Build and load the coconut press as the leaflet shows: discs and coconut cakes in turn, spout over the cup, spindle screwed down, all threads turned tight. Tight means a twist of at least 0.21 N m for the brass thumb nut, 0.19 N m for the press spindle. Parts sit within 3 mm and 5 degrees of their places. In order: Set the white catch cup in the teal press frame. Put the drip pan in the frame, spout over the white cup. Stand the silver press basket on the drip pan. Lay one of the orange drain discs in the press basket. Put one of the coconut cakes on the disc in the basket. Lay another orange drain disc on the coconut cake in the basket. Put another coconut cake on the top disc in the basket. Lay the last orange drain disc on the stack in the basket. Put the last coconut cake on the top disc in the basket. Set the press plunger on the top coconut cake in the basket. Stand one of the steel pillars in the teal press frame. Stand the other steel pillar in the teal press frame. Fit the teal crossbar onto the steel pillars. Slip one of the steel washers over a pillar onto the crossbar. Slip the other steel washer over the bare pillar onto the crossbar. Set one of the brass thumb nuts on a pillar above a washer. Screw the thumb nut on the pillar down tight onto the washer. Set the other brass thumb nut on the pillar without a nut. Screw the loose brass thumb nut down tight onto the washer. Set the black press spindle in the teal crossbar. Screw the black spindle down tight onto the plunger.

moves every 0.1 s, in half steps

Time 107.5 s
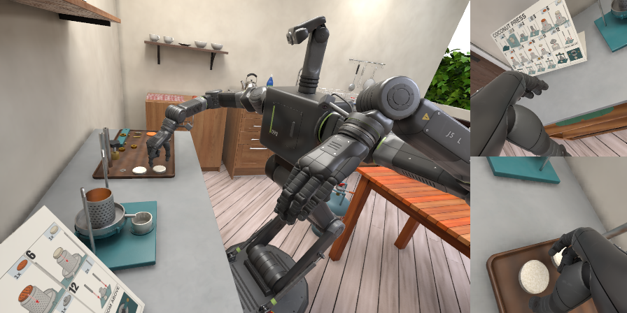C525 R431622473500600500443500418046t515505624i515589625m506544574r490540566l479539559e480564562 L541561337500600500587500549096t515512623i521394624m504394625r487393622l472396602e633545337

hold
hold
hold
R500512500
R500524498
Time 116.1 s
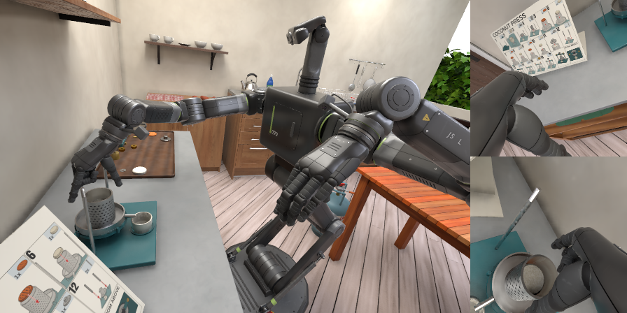C525 R421595375500600500436500423068t516491624i515604624m506544574r490541565l479540559e465559466 L541561337500600500587500549096t515512623i521394624m504394625r487393622l472396602e633545337

hold
hold
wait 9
R500496502t500502501i500499500
R500482502t499512502i499494502
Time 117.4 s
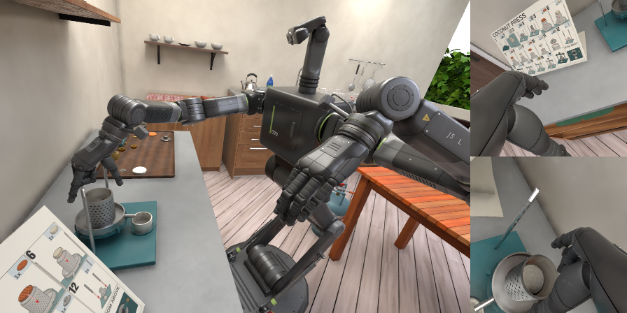C525 R421594375500600500436500423070t515489623i516605624m506544574r490540566l478539560e465559466 L541561337500600500587500549096t515512623i521394624m504394625r487393622l472396602e633545337

R500462504t500516501i500489502
R500440512500502500500t500514498i500485499
R498426526500506500500t500510493i500488497
R493426554500508500500t500510486i499491490
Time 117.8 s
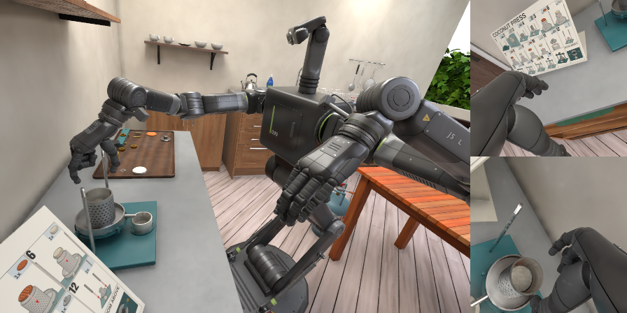C525 R420582378500600500434500425043t515508620i515588623m506544574r490540566l478539560e464555467 L541561337500600500587500549096t515512623i521394624m504394625r487393622l472396602e633545337

R487436580500510500500t500510485i500490483
R484452600500512500500t501509497i501493497m500500499r500500499
R484464608500512498500t500499500i500501499m499500500r500501500e472500591
R484478612500512498500t500500498i500499497m500500501e476502594
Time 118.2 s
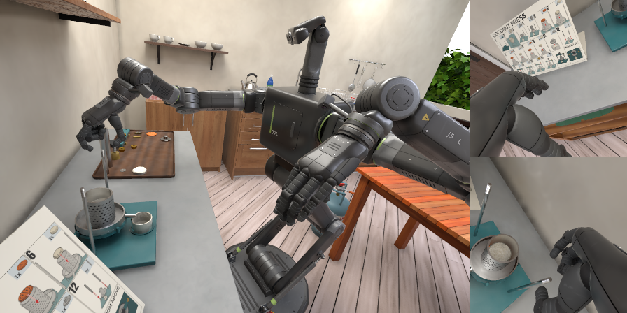C525 R417573398500600500428500430032t516515612i515581615m506544574r490540566l478539559e457553483 L540561337500600500587500549096t515512623i521394624m504394625r487393622l472396602e633545337

R482484614500514498500t500506496i501491494m500500499r500500499l500500499
R484492612500514498500t500516496i502483494m501500497r500500497l501500497
R484496614500514498500t500499499i500501499m501500500r500500501l501500500
R482500614502514500500t500494498i499507498m500500501
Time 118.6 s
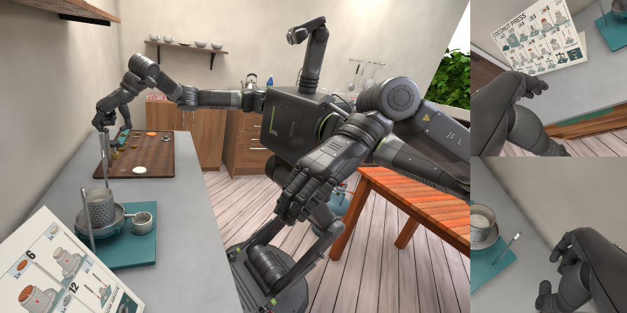C525 R414571419500600499422499437017t516525608i517569609m507544572r490540564l479539558e455556503 L541561337500600500587500549096t515512623i521394624m504394625r487393622l472396602e633545337

R482504614502514500500t500491499i499509499r500500502
R482508614500514500500l500500501
R482510612500514498500e518504592
R484512610500514498500
